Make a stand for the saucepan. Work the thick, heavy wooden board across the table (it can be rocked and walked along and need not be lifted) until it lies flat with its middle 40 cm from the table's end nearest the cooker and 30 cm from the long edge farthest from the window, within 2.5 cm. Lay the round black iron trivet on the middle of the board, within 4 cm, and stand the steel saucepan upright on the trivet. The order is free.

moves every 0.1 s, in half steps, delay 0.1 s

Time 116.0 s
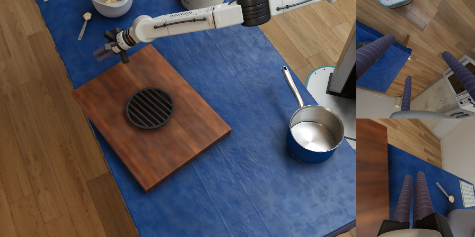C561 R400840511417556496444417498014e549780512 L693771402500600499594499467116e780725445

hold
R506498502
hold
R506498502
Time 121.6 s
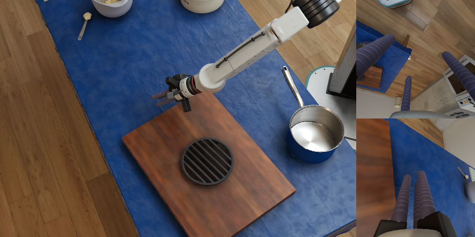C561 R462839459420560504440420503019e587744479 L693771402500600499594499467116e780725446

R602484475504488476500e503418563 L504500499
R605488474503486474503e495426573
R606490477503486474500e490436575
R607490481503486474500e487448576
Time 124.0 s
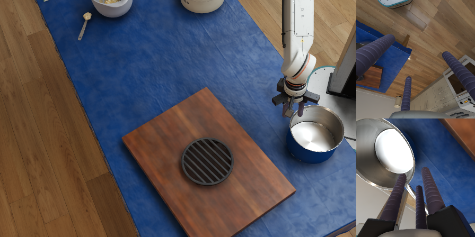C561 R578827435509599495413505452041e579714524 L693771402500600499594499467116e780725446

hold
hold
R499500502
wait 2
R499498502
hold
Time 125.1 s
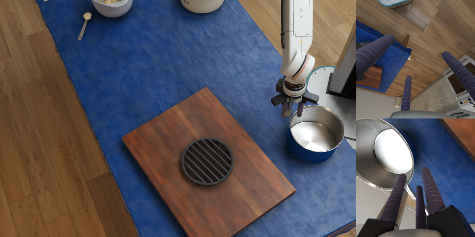C561 R578828435509599495412505452041e578715524 L693771402500600499594499467116e780725446

R505558498500500500483e494520464
R506560500e496520464
R504550499e494520470
R504530501497500501500
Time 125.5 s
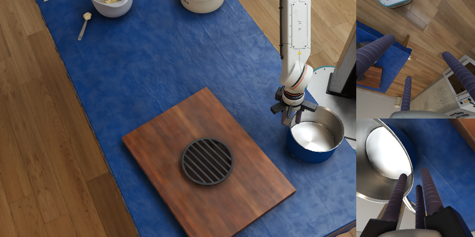C561 R579840435509599495413506452028e577718517 L693772402500600499594499467116e780725446

R501514503
hold
hold
R499500502500500500476
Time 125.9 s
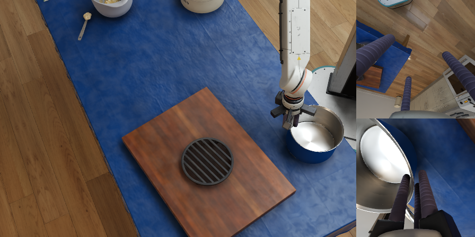C561 R579845434508599494412505452025e576720515 L693771402500600499594499467116e780725446

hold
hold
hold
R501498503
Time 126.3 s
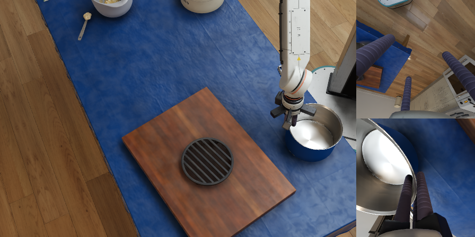C561 R579845434508600495412505452013e576720515 L693771402500600499594499467116e780725446

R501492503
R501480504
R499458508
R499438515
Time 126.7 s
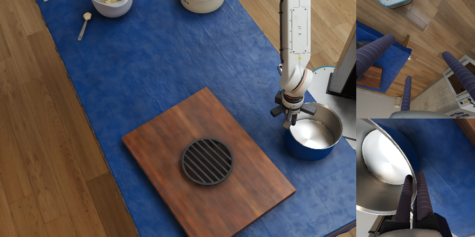C561 R579843435507600495412504452014e577719516 L693772401500600499594499467116e780725446

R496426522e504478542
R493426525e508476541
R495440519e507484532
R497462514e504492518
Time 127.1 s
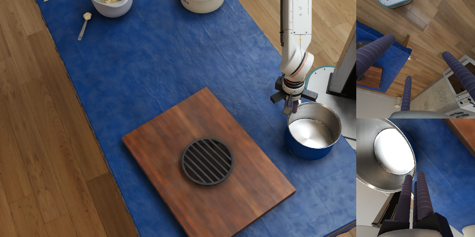C561 R577828439508599494412504452012e578714526 L693771402500600499594499467116e780725446

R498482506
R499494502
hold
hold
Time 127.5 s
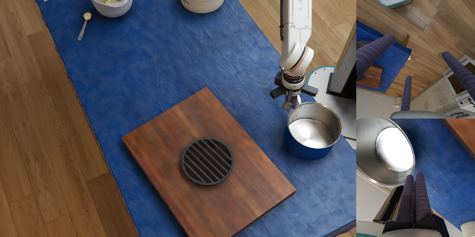C561 R577825440509599494412505452008e579712529 L693772402500600499594499467116e780725445

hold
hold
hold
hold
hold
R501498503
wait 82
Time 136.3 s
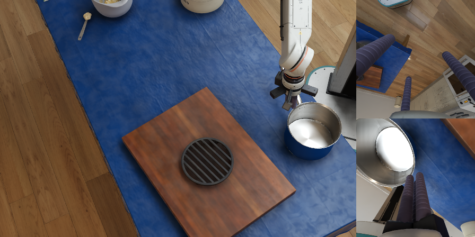C561 R577825440508599494412505452008e579712529 L693771402500600499594499467116e780725445

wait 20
R501498503500500500534
hold
hold
hold
hold
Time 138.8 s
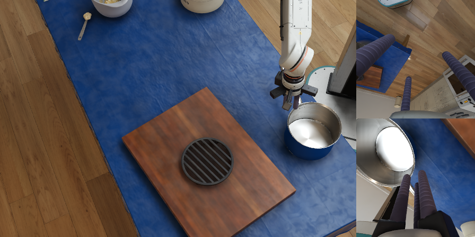C561 R577825440509599494412505452035e579712529 L693771402500600499594499467116e780725445

hold
R502502501
R501510496
R502522494500502500500
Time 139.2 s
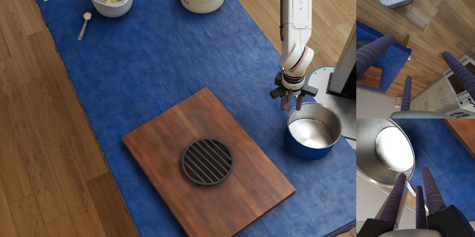C561 R577825440509599494412505452042e579713529 L693771402500600499594499467116e780725445

R503540492
R503552492
R504558495e492520463
R504554499498502499482e496518464
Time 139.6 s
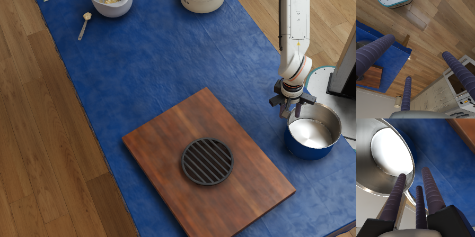C561 R577835438509599495412505453042e577716524 L693771402500600499594499467116e780725445

R506546502e494518470
R504534501e493516478
R502518501e495512483
R501506503e497508490
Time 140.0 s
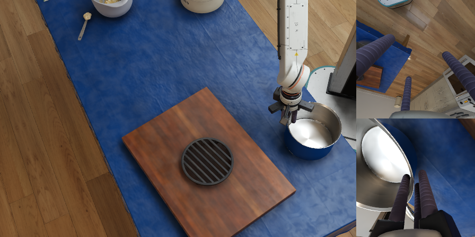C561 R578845438509599494412505453024e576719518 L693771402500600499594499467116e780725446

Re498506493
hold
R499498502500500500476
hold
hold
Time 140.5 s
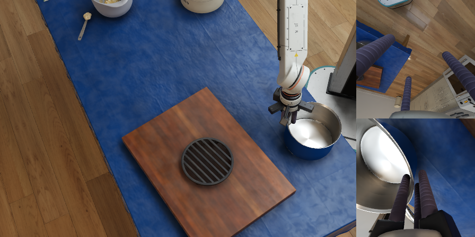C561 R578845438509599494412505453024e576719518 L693771402500600499594499467116e780725446

hold
hold
hold
R501496503
R501490503
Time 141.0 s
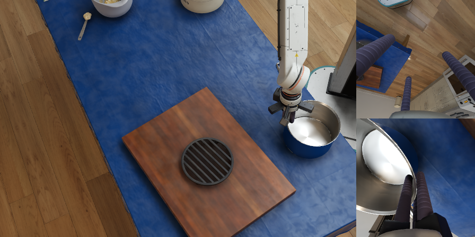C561 R578845438508599495412505453013e576719518 L693771402500600499594499467116e780725446

R501480503
R504470501
R504468501
R504466501
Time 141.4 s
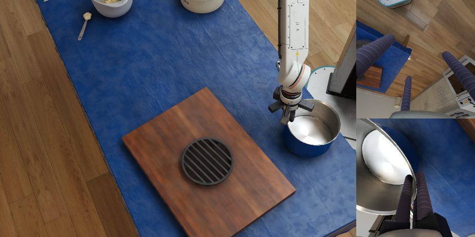C561 R578842438508600495412504453013e577718519 L693771402500600499594499467116e780725446

R502472501
R502480501
hold
hold
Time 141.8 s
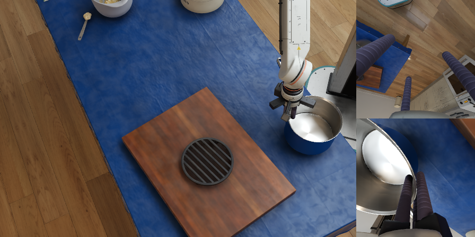C561 R578838438508600495412504453013e577716522 L693771402500600499594499467116e780725446

hold
R494488500499502497500
R484480496499504496500
R469468493498508495500
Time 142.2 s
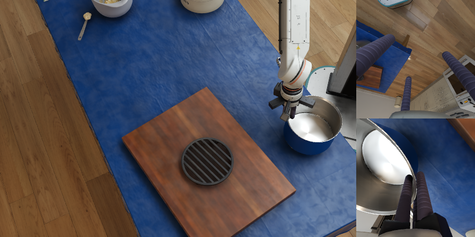C561 R577837437508600495411505454013e577716522 L693771402500600499594499467116e780725446

R457460491499512497500
R446458489498514499500e499500497
R439460486498516499500e498504493
R429470485499518497500e489516490
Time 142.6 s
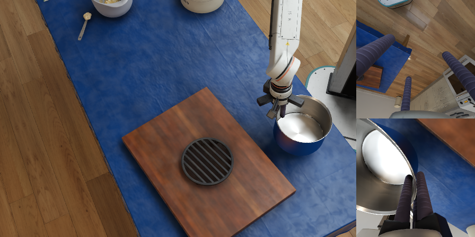C561 R566829435508599494407505462013e576716523 L693771402500600499594499467116e780725446

R421480484499522497500e481524482
R412488483498522499500e478528477
R409492482498522499500e477534475
R411494483499524497500e477538470
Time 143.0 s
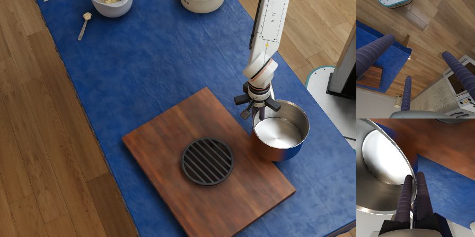C561 R547827431507599493403506478013e574720521 L693771402500600499594499467116e780725446

R411492483498524499500e477540468
R411490483498522499500
R411492483496522499500
R411492481496524499500
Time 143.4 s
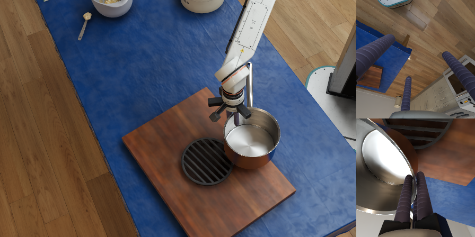C561 R526826427507599492400506496013e569728514 L693771402500600499594499467116e780725446

R413492481498522499500
R421492484497520501500
R429494485497518501500
R441496487496516501500
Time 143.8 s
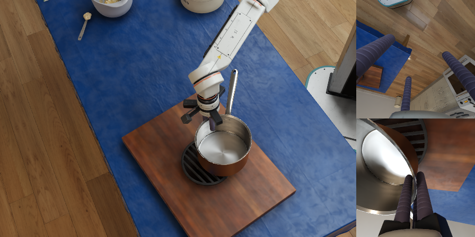C561 R507826423505599491401506513013e565740506 L693772402500600499594499467116e780725446

R455506490496512501500
R470516495498508499500
R490520498
R502514501
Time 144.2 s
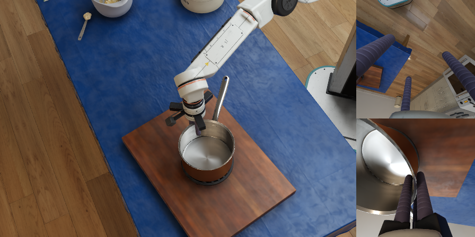C561 R498830421505599491402507521013e563753498 L693771402500600499594499467116e780725446

R506504502
R505500504
hold
hold
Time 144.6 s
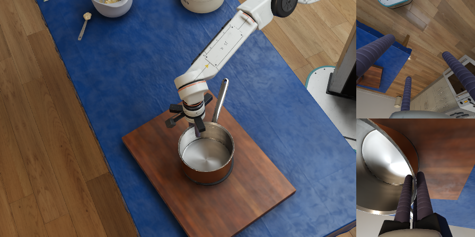C561 R497832420504599490402506520013e562754498 L693771402500600499594499467116e780725446

R504494501
hold
hold
hold
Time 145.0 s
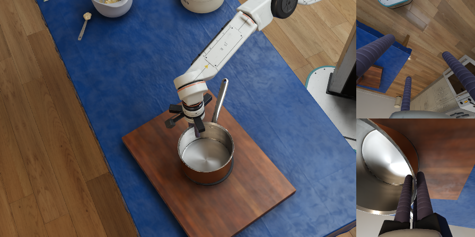C561 R497832420504599490402506520013e562755498 L693771402500600499594499467116e780725446

hold
R505492504
R505492504499500497500
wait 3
R506496502499500502529
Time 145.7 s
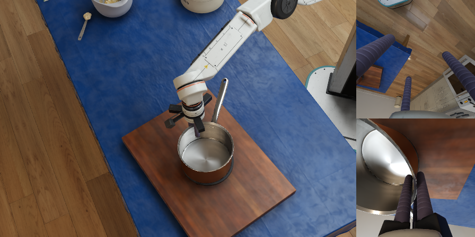C561 R497831420505599491402507520013e562755497 L693771402500600499594499467116e780725446

hold
hold
hold
R503502503
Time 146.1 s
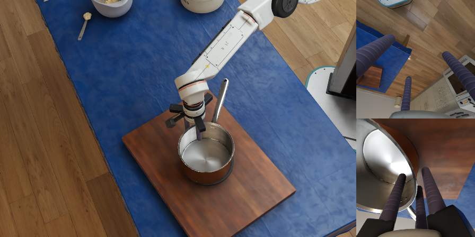C561 R497831420504599490402506520042e563754498 L693771402500600499594499467116e780725446

hold
R505494504
R506486506
R505474508
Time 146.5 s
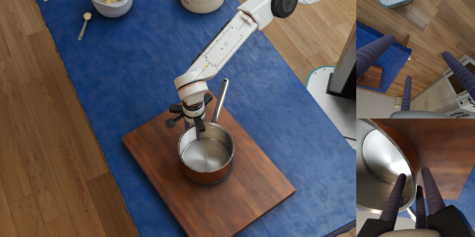C561 R497831420504599490402506520042e562755498 L693771402500600499594499467116e780725446

R503454510
R500434511497500501510
R499424515
R496422522500500500524
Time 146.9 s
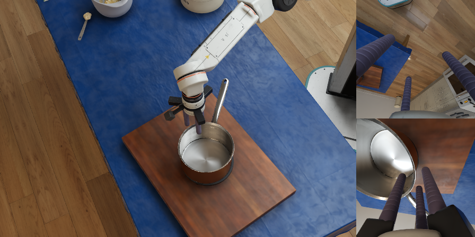C561 R497820422504599489402506520051e563750500 L693771402500600499594499467116e780725446

R495422532
R492426540502500501503
R491430543
R492442540
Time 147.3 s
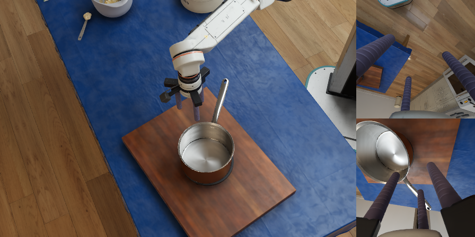C561 R495804429503599490402505520070e563744504 L693771402500600499594499467116e780725446

R496460528
R500478517
R503490510
hold
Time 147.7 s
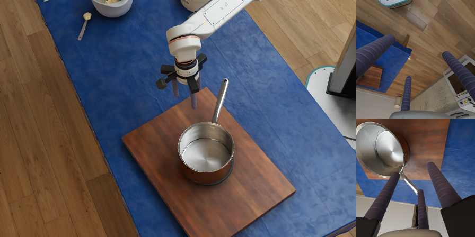C561 R493797434503599490402506520070e563741507 L693771402500600499594499467116e780725446

hold
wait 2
R506496502
R508496503
hold
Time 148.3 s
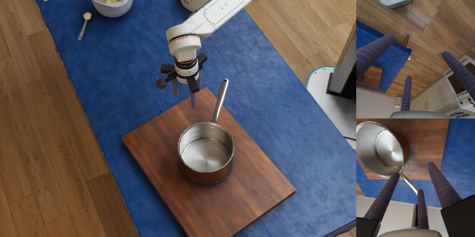C561 R493797434504599490402506520070e563741507 L693771402500600499594499467116e780725446

hold
hold
hold
hold
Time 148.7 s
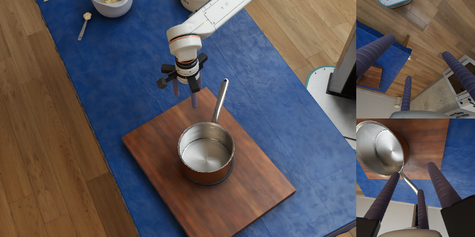C561 R494797434504599490402506520070e564740508 L693771402500600499594499467116e780725446

hold
hold
hold
hold
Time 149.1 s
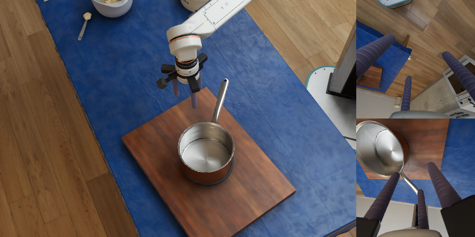C561 R494797434504599490402506520070e564740508 L693771402500600499594499467116e780725446

done
